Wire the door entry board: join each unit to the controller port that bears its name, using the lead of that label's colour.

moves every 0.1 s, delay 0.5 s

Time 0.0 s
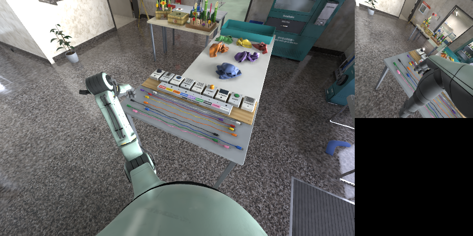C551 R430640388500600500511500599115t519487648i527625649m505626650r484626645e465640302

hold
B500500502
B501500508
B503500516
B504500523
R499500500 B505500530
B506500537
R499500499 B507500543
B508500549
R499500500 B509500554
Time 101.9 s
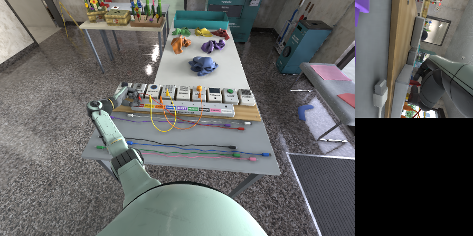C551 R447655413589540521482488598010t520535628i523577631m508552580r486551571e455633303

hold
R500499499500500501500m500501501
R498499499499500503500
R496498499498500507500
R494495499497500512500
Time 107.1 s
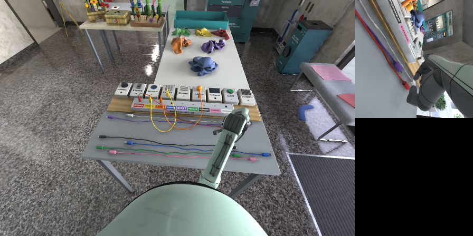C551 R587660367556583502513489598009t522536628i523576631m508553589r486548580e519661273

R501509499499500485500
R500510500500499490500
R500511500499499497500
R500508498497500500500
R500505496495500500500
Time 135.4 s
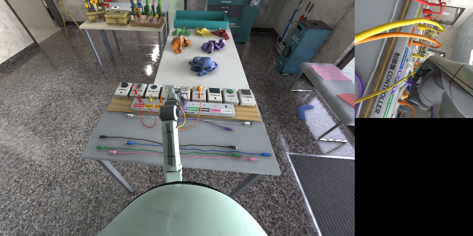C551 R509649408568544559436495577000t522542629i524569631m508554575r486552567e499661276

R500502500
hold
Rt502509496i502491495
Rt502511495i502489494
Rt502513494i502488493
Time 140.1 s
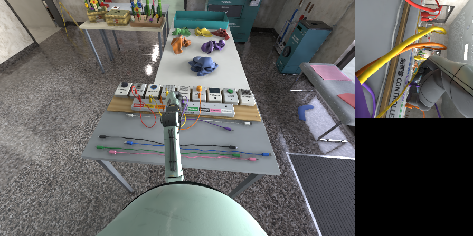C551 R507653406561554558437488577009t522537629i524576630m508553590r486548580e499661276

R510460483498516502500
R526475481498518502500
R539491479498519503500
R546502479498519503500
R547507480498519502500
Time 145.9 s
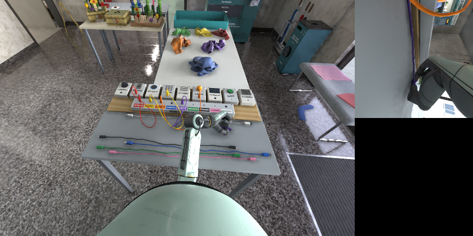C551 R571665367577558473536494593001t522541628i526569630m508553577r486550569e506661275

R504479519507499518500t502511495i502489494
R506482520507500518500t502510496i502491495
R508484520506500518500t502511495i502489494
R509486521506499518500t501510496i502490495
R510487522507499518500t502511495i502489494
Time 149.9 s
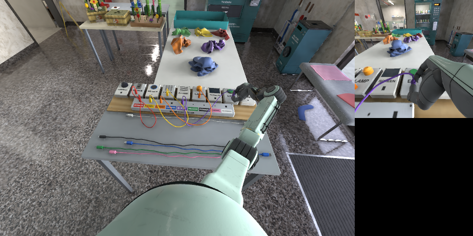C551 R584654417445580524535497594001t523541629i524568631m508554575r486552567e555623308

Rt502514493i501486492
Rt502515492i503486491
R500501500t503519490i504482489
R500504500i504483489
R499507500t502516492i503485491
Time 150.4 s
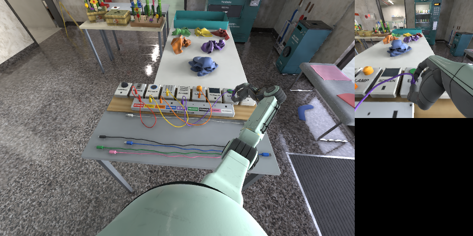C551 R584654417445580523535497594001t523541629i524568631m508554575r486552567e555623308

R499507500t503518490i504483489
R499506501t503521488i504481487
R499508501t503523487i503479485
R498512500t503526485i505477484
R498514501
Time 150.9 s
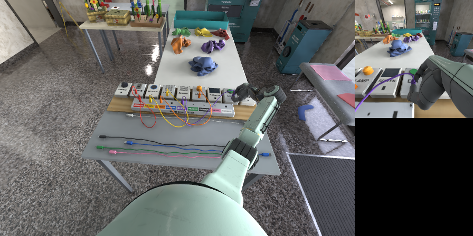C551 R584655417445580524535496594001t523541629i524568631m508554575r486552567e555623308

R498514501
R498515501
hold
R498515501
hold
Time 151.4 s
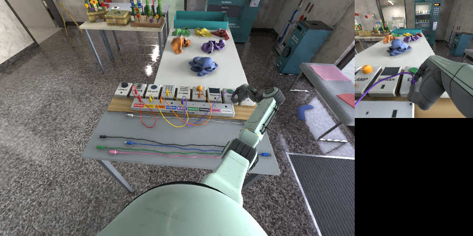C551 R584657417445580524535496593001t523541628i525568631m508554575r486552567e554624308

hold
R499508500499500500500
R500501500500500500500t501520490i503482489
R500500500t500507497i501493497
Rt500499500i500500499
Ri500501500
Rt500499500
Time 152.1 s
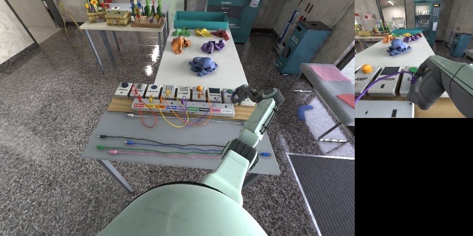C551 R584657417446581524535496593001t524541628i525568631m508554575r486552567e555624308

Rt500499500i500501500
Rt501497500i500503500
Rt500494501i499507499m500499504r500498504
Rt499495500m500498508r500497507
Rt499499500m500498509r500497508
Rt499502499i499501500m500500508r500499507
Rt499502500m500500506r500500505
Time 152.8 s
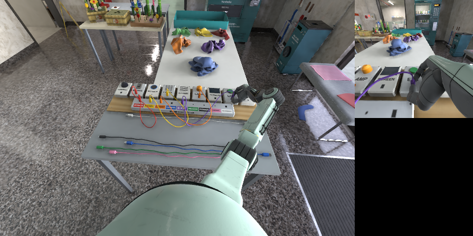C551 R584657417446580524535496593004t523539629i525570631m508554575r486552567e554624307

Rr500500504
hold
hold
R507496496m499501501
R515491493500500499500
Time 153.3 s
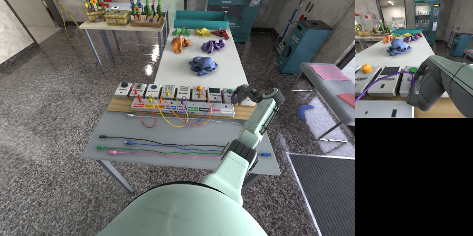C551 R584657417446580524535496593010t523536628i524577630m508552586r486549577e554624307

R519479492499500496500
R518468492498500492500
R511465494498500487500
R505469495497499483500
R502475492496499482500
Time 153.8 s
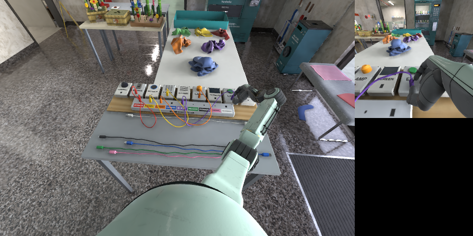C551 R587655415446581524535495593009t522536629i523577630m508553589r486548580e556623306

R503481486496499482500
R502493478496499482500
R500503474496499482500
R498509473496499482500
R497512473496498482500
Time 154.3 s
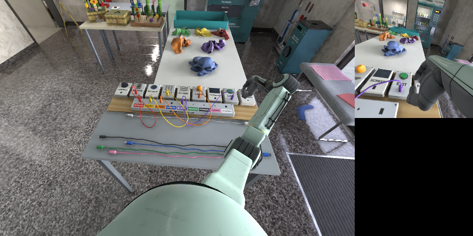C551 R594639411469593520533491594009t522536629i523577630m507553589r486548580e555622308

R497514473496499482500
R497516473495499482500
R497517474495499482500
R497518475496499482500
R497519476496499482500
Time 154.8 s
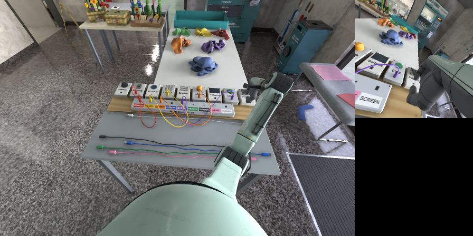C551 R596640397503599514528486595009t522536629i523577630m507553589r486548580e547635302

R498520477496499482500
R499521481496499483500
R499521486496499486500
R500517491497500491500
R501513495499500495500
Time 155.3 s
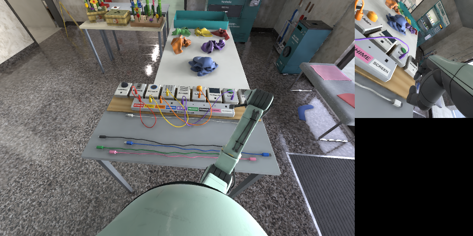C551 R596649382536593507521484596009t522536629i523577630m507553589r486548580e534649290

R501508498
R500504500500500499500
R500502500
R500501500
hold
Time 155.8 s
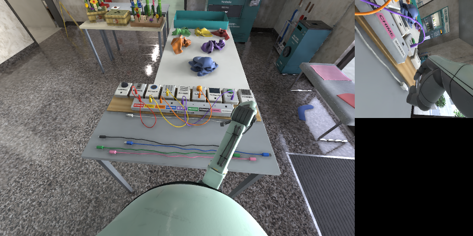C551 R597658375556583503517485597009t522536629i523577630m507553589r486548580e525657280

hold
hold
R500503501499500493500
R501506501498500487500
R501507500498500485500
R502507500498500484500
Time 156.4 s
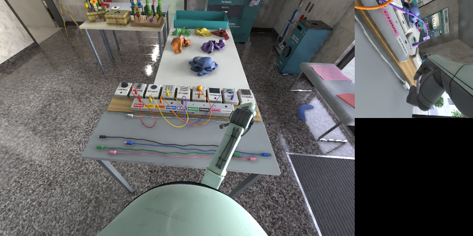C551 R597659375557582503517485597009t522536629i523577630m507553589r486548580e524657279

R502508500499500484500
R501508500499499485500
R501509500499499491500
R501510500500500497500
R500507497
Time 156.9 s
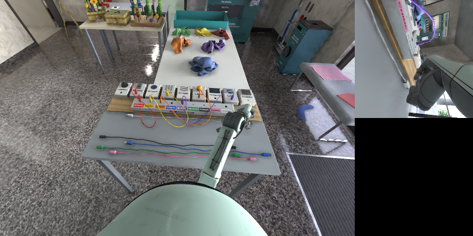C551 R598661375573568501513484598009t522536629i523577630m507553589r486548580e519660275

R499503494
R499500493
R499500493499500500500
R500502493496500500500
R500504493494500501500
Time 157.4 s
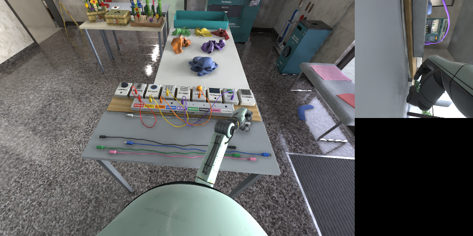C551 R599665374582557501511484598009t522536629i523577630m507553589r486548580e515662271

R500505493493500501500i500499500
R500506493494500501500
R500504496496500500500
hold
hold
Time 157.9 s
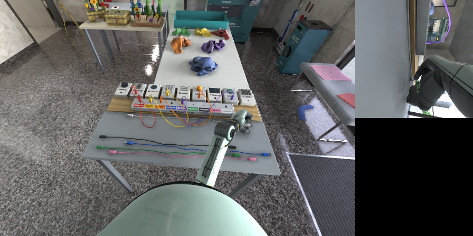C551 R599666371582557498510488599010t522536629i523578630m507553590r486548580e515662269

Rt501501500i500498500
Rt501504500i501495500
hold
Ri500495500
Ri500495500
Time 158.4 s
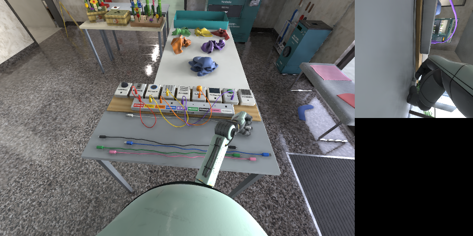C551 R599668369582557495510495599009t522536629i523577630m507553590r486548580e515662269

Rt500501500i500495500
Rt500499499i500499499
Rt501502498i501497497m500500497r500500497
Rm501500496r500500496
Rt501504499i501496499
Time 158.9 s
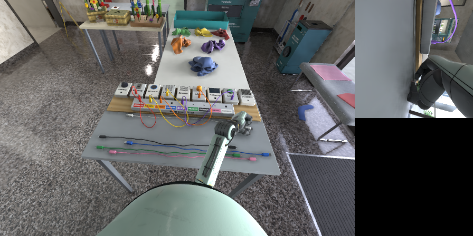C551 R599668369582557495510495599003t522540629i524571631m507553590r486548580e515662269

Ri500497500m500500496r500500497
Rm500500496r500500497
Ri500497499m500500496r500500497
R500499500t501505498i501496498m500500496r500501497
R497492501t501507497i501494497m500500496r500501497
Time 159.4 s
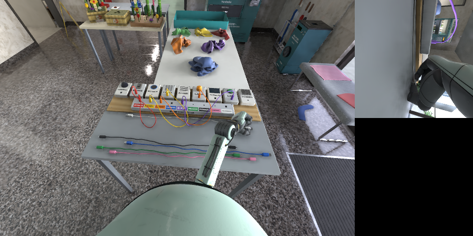C551 R599668369582557495510495599002t522540628i525569629m508553586r486549576e515662269

R493483502501500501500m500500497r500501497
R489473504501500506500t501508497i501494498m500501497r500501497
R486466506501500511500
R486465509501500515500t501509496i501492496m500501498r500501498
R487467511501500518500t502511495i502490495r500501499
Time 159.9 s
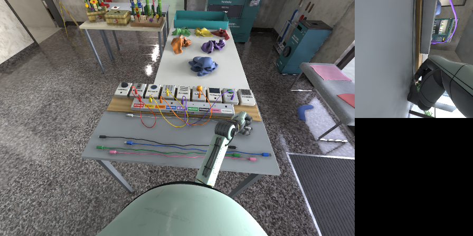C551 R598666369582557495510495599002t522540628i525569630m508553579r486549571e515662270

R487468513502500519500t502512494i502489494r500501499
R486471515502500519500t502514493i502488493
R486473517502500519500t503516492i503486492
R486474519502500518500
R486476521502500518500
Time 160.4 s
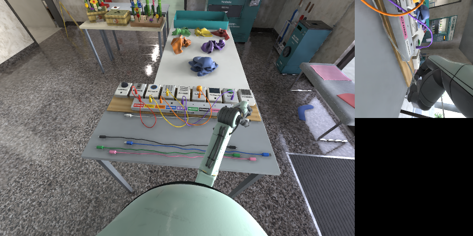C551 R591650373568574497511494599002t522540628i524568630m508554576r486551568e521657282

R486478522502499519500t502514493i500487493
R486481523502499519500t502515492i500486492
R486482525502500518500t503516492
R486484527502500518500
R486487527502499518500
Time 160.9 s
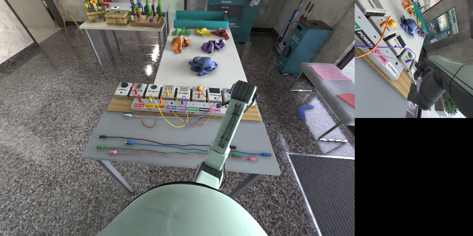C551 R581636383538592500513495599001t522541628i527568630m508554576r486552567e532644299

R487490528503500518500
R486494529503500518500
R485500529503500518500
R486507528503500518500
R488516525503500518500
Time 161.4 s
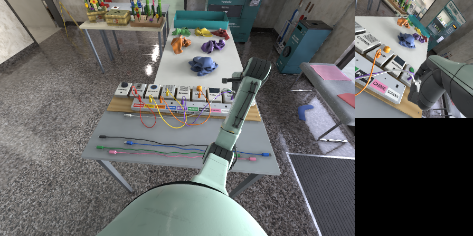C551 R572627397504600503513497599002t522541629i524569631m508554576r486552567e540630311

R490524522503500518500
R493531516503500518500
R496535511503500517500
R498537507503500514500
R499536504502501509500
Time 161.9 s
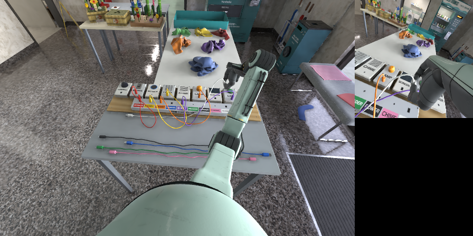C551 R562628413470595506514498599002t522541629i525568631m508554576r486552567e544622316

R500529502501501504500
R500520501i503484491
R500512500t503515493i503485492
R500506499t502511495i502489495m500500499
Rt501508497i501492496
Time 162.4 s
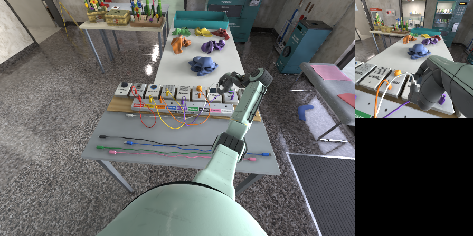C551 R559646419444583509514499599002t522541629i525568631m508554576r486552567e546624313

hold
hold
Rm500500501
hold
hold
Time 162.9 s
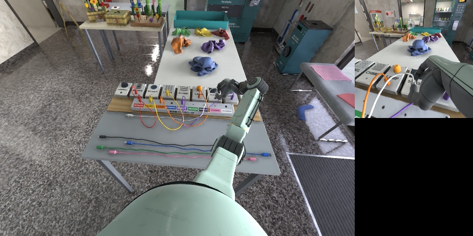C551 R559652419444582509514498599002t521541629i525568631m508554575r486552567e546625312

R500502500501504502500
R501504500502508504500
R501505499t502509496i501491496
R500505500501502501500i501492496
R500505500
R500504500
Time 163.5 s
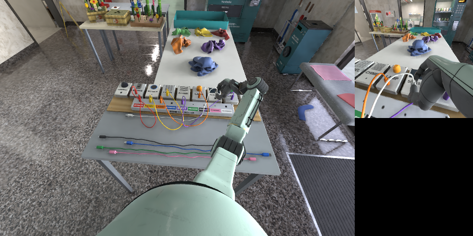C551 R559652419443582511516498599002t521540629i525568631m508554576r486552567e545627311

R500503500
hold
Rt502510496i502490495
Rt502512495i502489494
Rt502514494i502487493
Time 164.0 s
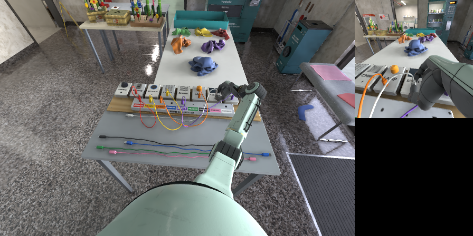C551 R559654419442580516522497598002t521540629i524568631m508554576r486552567e544630309

Rt502515493i503486492
Rt502517492i503484491
Rt503518491
hold
Ri500484490
Rt503520489i501482488
R499503501t504526485i502477484
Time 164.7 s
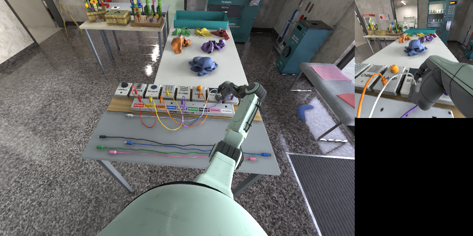C551 R559654419442580516522497598001t521540629i525568631m508554576r486552567e544630309

R500506500i504476483
R500506500t505527484
R500506500
R499509500
R499512500499500500500
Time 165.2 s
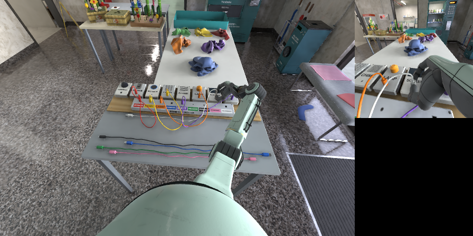C551 R559654419442580516522497598002t521540629i525568631m508554576r486552567e544630309

R499515500
R498515501
R498515500
hold
hold
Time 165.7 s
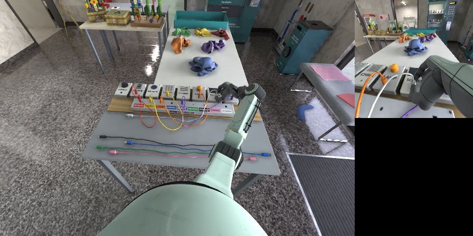C551 R559656420442580516522496598001t521540629i525568631m508554576r486552567e544630309

R499508500500500500500
R500501500
R500500500500500501500t503520489i503482488m500499503r500499503
Rt502507496i501497495m500498509r500499506
Rt501497500i499507499m500500509r500497511
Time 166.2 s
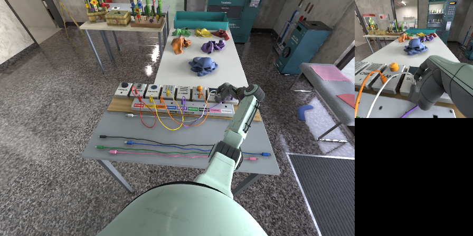C551 R559657420442580516522496598002t521540629i525568631m508554576r486552567e544630310

Rt501495500i498509500m500500507
R500499501i498508501m500500506r500499508
Ri499504500r500500505
Ri500500499r500500504
Ri500499500r500500499
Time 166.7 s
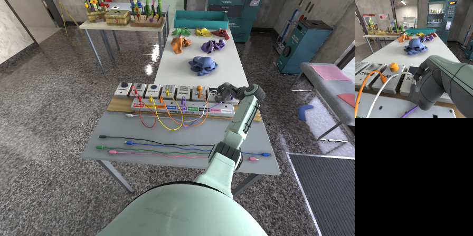C551 R559657419442580516522496598002t522540628i525570630m508553584r486550574e544631309

Rt500501500
hold
hold
hold
R508497498
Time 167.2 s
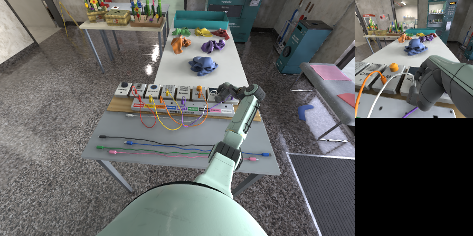C551 R559657419442580516522496598010t522536629i523577630m508553589r486548582e544630309

R517491495
R522475494
R521460494500501500500
R515451493500505500500r500500499
R504450492499509500500
R487462491499510499500
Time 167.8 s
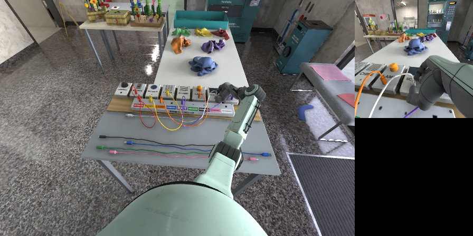C551 R562656419442580516522496597009t523537629i523577631m508553589r486548580e546629308

R472476490499509500500
R463485489499509500500
R456490489499510500500
R450494488499511500500
R446497487499511500500
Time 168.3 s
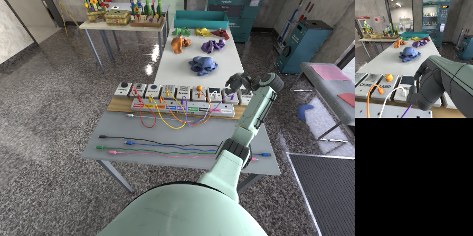C551 R568633415444580522531496595008t522537629i523577631m508553589r486548580e548628309

R445499487499512501500
R445501488498512501500
R445501488498511500500
R445501488499511500500
R445501488499512500500
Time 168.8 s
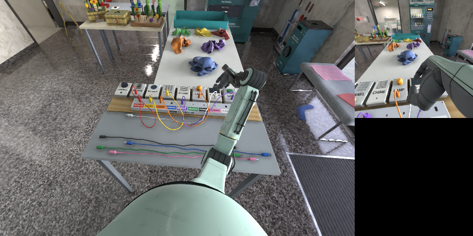C551 R546626409450581532550497586008t522537629i523577631m508553589r486548579e531641304

R445501488498512500500
R445501488498511500500
R446501488498511500500
R446501489499512500500
R445501489499512499500
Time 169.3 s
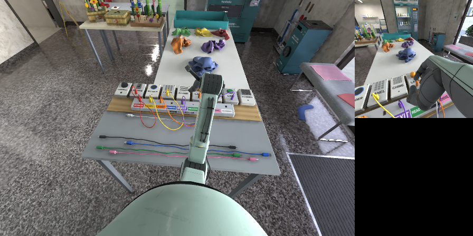C551 R516625402459581542569498572008t522537629i523577631m508553589r486548579e510649300

R445501488500511499500
R446500488502510499500
R446501488504509500500
R446503488505509500500
R447507488504508500500
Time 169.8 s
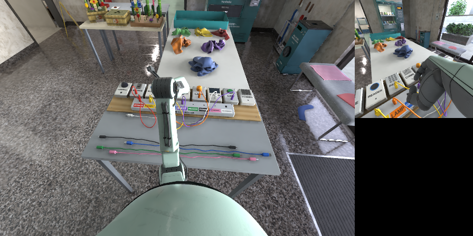C551 R487626396469582549584499554008t522537629i523577631m508553589r486548579e489650297

R449512490503507501500
R451519493503508501500
R455527495502508502500
R461534497500507503500
R470542501497506503500
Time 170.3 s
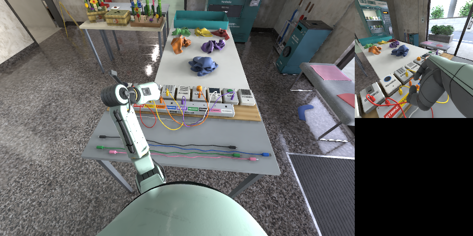C551 R457626390481578559593495536008t522537629i523577631m508553589r486548579e470649291

R478545503494506503500
R487543505493505502500
R493538506493505500500
R497528505494505500500
R498516503495504500500
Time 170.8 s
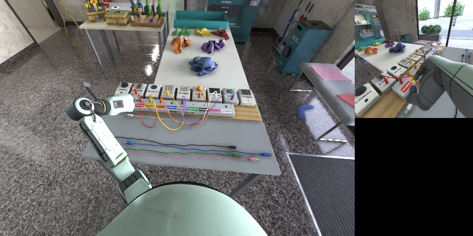C551 R433641387488576564598497521008t522537629i523577631m508553589r486548579e460646287

R499508501496502500500
hold
hold
R501500500500500500500
hold
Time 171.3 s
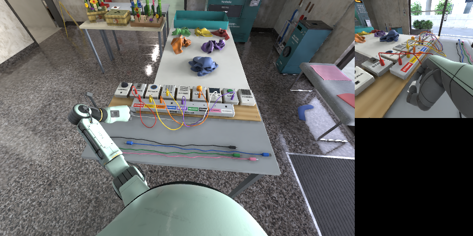C551 R428661389494583556599500510008t522537629i523577631m508553589r486548579e456642291

hold
hold
R499502506500501500500
R498505512500502500500
R498506515500503500500
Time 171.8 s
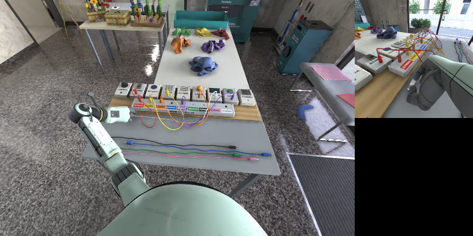C551 R428663389495584554600500509008t522537629i523577631m508553589r486548579e456642292

R499506513500503500500
R499507507
R499508502
R500505499
R500501497
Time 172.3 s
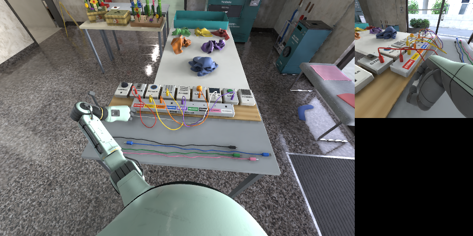C551 R427664394497584554600500506008t522537629i523577631m508553589r486548579e454639295

R500499494
R499500491
R499500489
R499500489
R499500490
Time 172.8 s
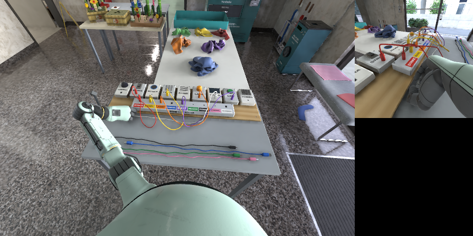C551 R427667395497584554600500505008t522537629i523577631m508553589r486548579e454638296

R499500490
R499500490
R499499490
R500495494
R501492498500499499500
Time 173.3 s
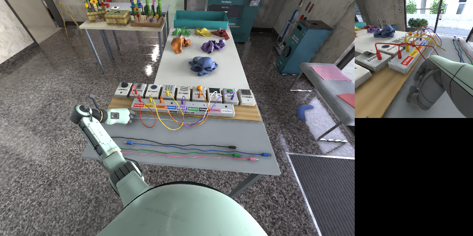C551 R426667390497584554600500505008t522537629i523577631m508553589r486548579e455641292

R503493500500492500500
R506497499500485500500
R508499497500482500500
R508499497500481500500
R508499498500481500500
